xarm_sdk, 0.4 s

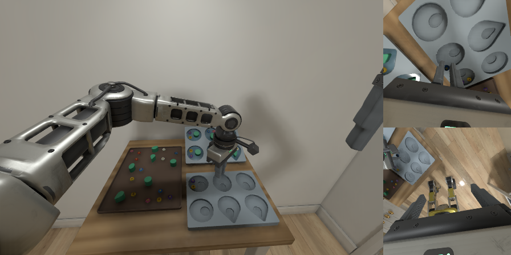R 344 -138 334, 0 0 -100, 0 -100 0, 110. L 489 112 50, 0 0 -100, -96 26 1, 14. Base. Camera 121 40 431, 78 39 -49, 44 -90 0
right.set_servo_cartesian([343.6, -137.9, 333.6, -180.0, -0.1, 0.0])
right.set_gripper_position(850)
left.set_servo_cartesian([489.3, 111.7, 50.0, 179.7, 0.1, -105.4])
left.set_gripper_position(108)
base.move(0.0, 0.0, 0.0)

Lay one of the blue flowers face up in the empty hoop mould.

right.set_servo_cartesian([343.9, -138.0, 333.7, -180.0, -0.1, 0.0])
left.set_servo_cartesian([489.4, 111.9, 38.3, 179.8, 0.1, -105.4])
left.set_gripper_position(100)
base.move(0.1, 0.0, 0.0)
